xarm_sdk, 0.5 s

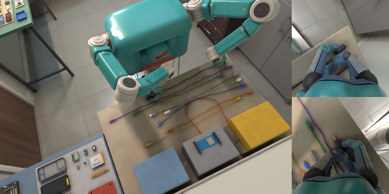R 261 -119 11, 6 -57 -82, -9 82 -57, 0, tips 0 24 80, 13 0 122, 0 -5 96, -13 0 122. L 219 387 11, -19 55 -81, -29 76 58, 0, tips 0 -24 80, 9 0 121, 0 5 97, -11 0 122. Base. Camera 774 -205 1021, -46 6 -89, 36 92 -13
right.set_servo_cartesian([260.8, -119.0, 11.4, -145.3, -0.1, -173.4])
right.set_gripper_position(0)
right.move_thumb(0.0, 23.9, 79.5)
right.move_index(13.4, 0.0, 122.1)
right.move_middle(0.0, -5.4, 96.1)
right.move_ring(-13.4, 0.0, 122.0)
left.set_servo_cartesian([218.8, 387.2, 10.7, 144.4, 0.9, -160.0])
left.set_gripper_position(0)
left.move_thumb(0.0, -23.8, 79.6)
left.move_index(9.1, 0.0, 121.2)
left.move_middle(0.0, 5.2, 96.6)
left.move_ring(-10.7, 0.0, 121.6)
base.move(0.0, 0.0, 0.0)

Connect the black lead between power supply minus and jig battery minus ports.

right.set_servo_cartesian([261.3, -118.3, 10.1, -145.5, -0.1, -173.5])
right.move_thumb(0.0, 23.8, 84.7)
right.move_index(13.2, 0.0, 124.0)
right.move_middle(0.0, -12.0, 85.2)
right.move_ring(-13.9, 0.0, 123.0)
left.set_servo_cartesian([218.3, 386.9, 6.7, 144.7, 0.5, -160.0])
left.move_thumb(0.0, -23.8, 84.6)
left.move_index(-5.5, 0.0, 112.4)
left.move_middle(0.0, 12.1, 85.2)
left.move_ring(4.2, 0.0, 112.8)
